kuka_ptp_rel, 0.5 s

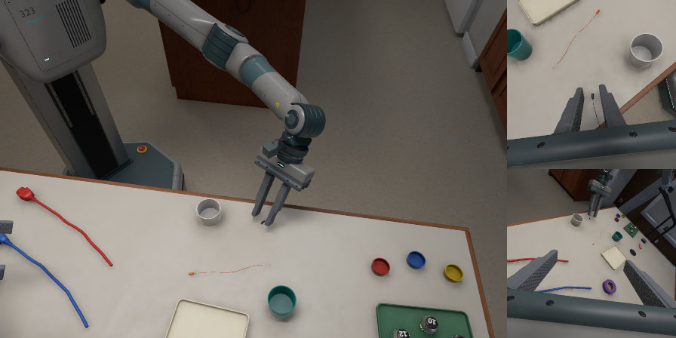R joints 23 56 12 104 -77 83 -62, 590 -410 213, 49 73 -48, 86 -32 38, 128. L joints 76 6 -54 32 -99 83 -69, 825 36 36, 2 -51 -86, -100 -3 0, 30. Torso joints 623. Camera 1122 -336 812, -42 47 -78, 75 67 0

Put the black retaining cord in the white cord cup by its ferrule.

L: PTP_REL {A1 -0.47, A2 0.75, A3 -0.05, A4 2.00, A5 -0.01, A6 0.17, A7 1.13}
